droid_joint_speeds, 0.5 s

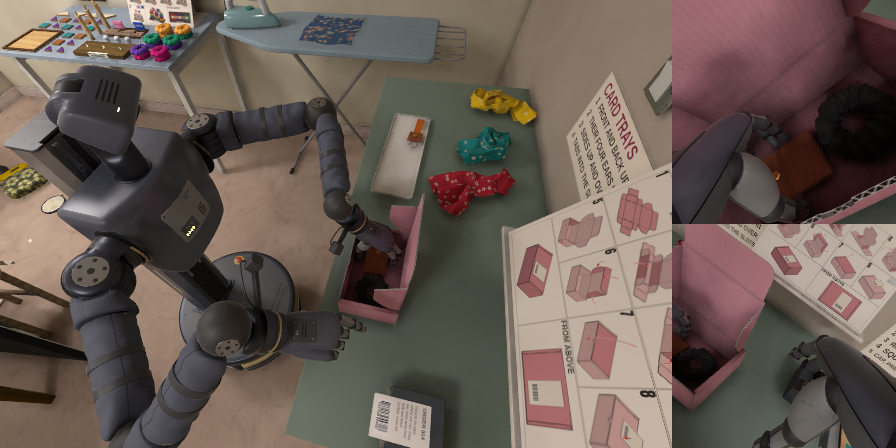R joints 72 48 -38 111 67 -88 39, 558 -196 1005, 13 20 -97, 96 22 17, 71, tips 16 -12 123, 15 106 124, 6 43 74, -10 40 66, -21 39 60. L joints 93 29 -97 98 55 -74 77, 601 72 819, 0 0 -100, -100 -2 0, 77, tips 15 -1 124, 23 -93 125, 6 -93 125, -10 -40 66, -21 -39 59. Torso joints 532. Base. Camera 643 -344 1605, -19 53 -83, 96 26 -6

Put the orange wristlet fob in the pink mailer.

[0.00, 0.00, 0.00, 0.00, 0.00, 0.00, 0.00, 0.26, 0.000, 0.000, 0.000, 0.000, 0.000, 0.000, 0.000, 0.000, 0.000, 0.000, 0.000, 0.000, 0.000, 0.000, 0.000, 0.30, 0.07, 0.19, 0.11, 0.33, -0.26, -0.13, 0.19, 0.000, 0.000, 0.000, 0.000, 0.000, 0.000, 0.000, 0.000, 0.000, 0.000, 0.000, 0.000, 0.000, 0.000, 0.000, 0.002, 0.000, 0.000, 0.000]
